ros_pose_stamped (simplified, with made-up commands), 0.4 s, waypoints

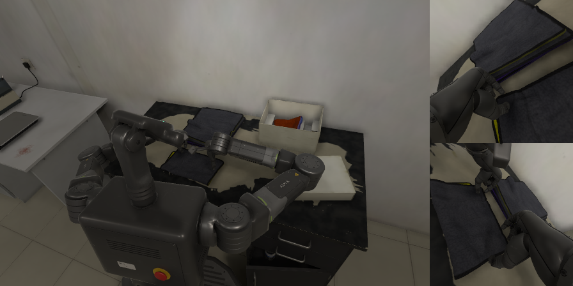R 467 -46 65, -3 8 -100, 90 45 1, 44, tips 15 7 124, 15 88 126, 6 43 74, -10 40 66, -22 39 59. L 565 128 17, -3 1 -100, -99 15 3, 10, tips 15 -29 124, 15 -64 125, 7 -44 74, -10 -40 66, -22 -39 59. Base. Camera -209 -303 870, 68 23 -70, 22 -97 -10
right_pose: {position: {x: 0.4674, y: -0.0461, z: 0.0652}, orientation: {x: -0.526, y: -0.849, z: -0.027, w: 0.033}}
right_gripper: {position: 0.0443}
right_thumb: {thumb_x: 0.0154, thumb_y: 0.0065, thumb_z: 0.1243}
right_index: {index_x: 0.0152, index_y: 0.0883, index_z: 0.1257}
right_middle: {middle_x: 0.0061, middle_y: 0.0434, middle_z: 0.0741}
right_ring: {ring_x: -0.0099, ring_y: 0.0404, ring_z: 0.0658}
right_little: {little_x: -0.0217, little_y: 0.0394, little_z: 0.0592}
left_pose: {position: {x: 0.5655, y: 0.1279, z: 0.0167}, orientation: {x: 0.652, y: -0.758, z: -0.013, w: 0.011}}
left_gripper: {position: 0.0098}
left_thumb: {thumb_x: 0.0146, thumb_y: -0.0291, thumb_z: 0.1241}
left_index: {index_x: 0.0151, index_y: -0.0640, index_z: 0.1253}
left_middle: {middle_x: 0.0067, middle_y: -0.0438, middle_z: 0.0739}
left_ring: {ring_x: -0.0099, ring_y: -0.0399, ring_z: 0.0662}
left_little: {little_x: -0.0215, little_y: -0.0388, little_z: 0.0593}
base: {forward: 0.0000, left: 0.0000, turn_left: 0.000}

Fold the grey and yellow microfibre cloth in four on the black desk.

right_pose: {position: {x: 0.4675, y: -0.0461, z: 0.0653}, orientation: {x: -0.526, y: -0.849, z: -0.027, w: 0.034}}
right_gripper: {position: 0.0466}
right_thumb: {thumb_x: 0.0153, thumb_y: 0.0046, thumb_z: 0.1243}
right_index: {index_x: 0.0152, index_y: 0.0894, index_z: 0.1257}
right_middle: {middle_x: 0.0061, middle_y: 0.0435, middle_z: 0.0747}
right_ring: {ring_x: -0.0099, ring_y: 0.0401, ring_z: 0.0667}
right_little: {little_x: -0.0215, little_y: 0.0394, little_z: 0.0590}
left_pose: {position: {x: 0.5599, y: 0.1291, z: 0.0135}, orientation: {x: 0.651, y: -0.758, z: -0.020, w: 0.016}}
left_gripper: {position: 0.0020}
left_thumb: {thumb_x: 0.0152, thumb_y: -0.0335, thumb_z: 0.1239}
left_index: {index_x: 0.0163, index_y: -0.0565, index_z: 0.1254}
left_middle: {middle_x: 0.0066, middle_y: -0.0438, middle_z: 0.0733}
left_ring: {ring_x: -0.0100, ring_y: -0.0400, ring_z: 0.0656}
left_little: {little_x: -0.0210, little_y: -0.0389, little_z: 0.0590}
